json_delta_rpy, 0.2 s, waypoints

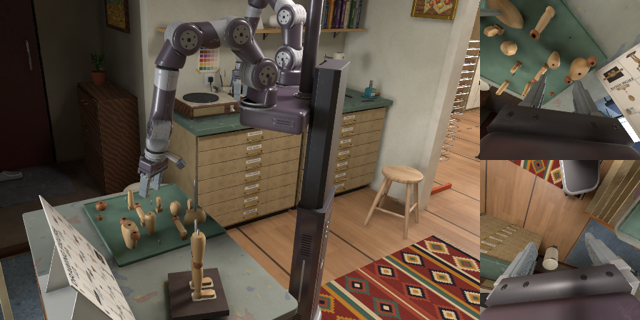R 306 -276 359, 0 0 -100, 0 100 0, 94. L 322 454 194, 22 0 -98, 4 100 1, 53. Base. Camera -376 1427 799, 34 -86 -39, -92 -38 4

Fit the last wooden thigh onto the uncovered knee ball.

{"right": {"position": {"x": 0.0, "y": -0.1, "z": -0.2}, "rotation": {"roll": 0.1, "pitch": 0.0, "yaw": 0.0}}, "left": {"position": {"x": 16.1, "y": -17.7, "z": -42.3}, "rotation": {"roll": 0.0, "pitch": -1.3, "yaw": 1.2}}, "base": {"forward": 0.0, "left": 0.2, "turn_left": 0.0}}
